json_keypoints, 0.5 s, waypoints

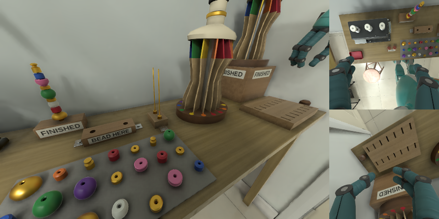R 416 -625 946, 15 -5 -99, 28 96 -1, 39, tips 0 -28 146, 12 27 147, -12 27 146. L 339 321 1127, 1 -1 -100, 0 -100 1, 126, tips 0 75 145, 12 -74 147, -12 -74 147. Base. Head -19 27. Camera 186 -30 970, 84 -29 -45, -32 -95 0
{"right": {"points": [398.3, -619.1, 1064.3, 408.3, -653.2, 945.9, 424.6, -596.8, 945.6], "thumb": [0.0, -28.4, 145.5], "index": [11.5, 27.3, 146.6], "middle": [-11.5, 27.4, 146.5]}, "left": {"points": [338.0, 322.1, 1246.9, 339.4, 248.4, 1127.3, 339.1, 394.5, 1126.5], "thumb": [0.0, 75.1, 145.4], "index": [11.5, -74.1, 146.5], "middle": [-11.5, -74.1, 146.5]}, "base": [0.0, 0.0, 0.000], "head": [-0.330, 0.471]}

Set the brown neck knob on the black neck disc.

{"right": {"points": [393.6, -651.8, 1025.5, 385.5, -688.0, 907.6, 429.2, -648.7, 907.2], "thumb": [0.0, -28.3, 145.8], "index": [11.5, 26.9, 146.9], "middle": [-11.5, 27.0, 146.8]}, "left": {"points": [338.1, 321.9, 1246.8, 339.4, 248.3, 1127.2, 339.1, 394.4, 1126.5]}, "base": [0.0, -0.2, 0.000], "head": [-0.329, 0.469]}
